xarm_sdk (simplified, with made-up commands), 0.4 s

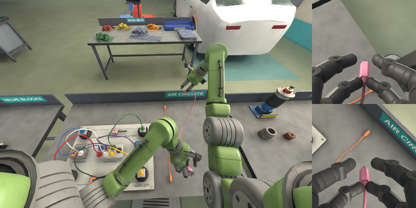R 620 -163 346, 21 26 -94, 77 -63 0, 19, tips 19 -18 147, 18 17 147, -18 9 146, -18 -8 145. L 212 -141 261, -27 -50 -82, -87 48 0, 19, tips 18 18 147, 18 -17 146, -18 -8 146, -18 11 147. Base. Camera 111 1 819, 63 2 -78, 3 -100 0
right.set_servo_cartesian([620.5, -162.6, 346.0, 180.0, -19.7, 50.8])
right.set_gripper_position(130)
right.move_thumb(18.5, -17.9, 146.6)
right.move_index(18.4, 17.4, 147.0)
right.move_middle(-18.4, 9.1, 145.9)
right.move_ring(-18.4, -7.7, 145.1)
left.set_servo_cartesian([211.5, -141.5, 261.5, -179.7, -34.6, -119.2])
left.set_gripper_position(129)
left.move_thumb(18.4, 17.8, 146.8)
left.move_index(18.4, -17.3, 146.3)
left.move_middle(-18.4, -8.3, 146.0)
left.move_ring(-18.4, 10.6, 146.9)
base.move(0.0, 0.0, 0.0)

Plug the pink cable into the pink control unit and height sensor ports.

right.set_servo_cartesian([619.4, -161.3, 346.9, 179.9, -19.7, 50.8])
right.set_gripper_position(131)
right.move_thumb(18.5, -18.2, 146.6)
right.move_index(18.4, 17.8, 146.9)
right.move_middle(-18.4, -13.2, 133.8)
right.move_ring(-18.4, 13.7, 133.2)
left.set_servo_cartesian([210.6, -140.2, 261.9, -179.6, -34.6, -119.2])
left.set_gripper_position(125)
left.move_thumb(18.4, 17.7, 146.1)
left.move_index(18.4, -17.3, 146.5)
left.move_middle(-17.4, 1.8, 141.7)
left.move_ring(-20.4, -0.3, 142.0)
base.move(-52.2, 107.7, 6.1)
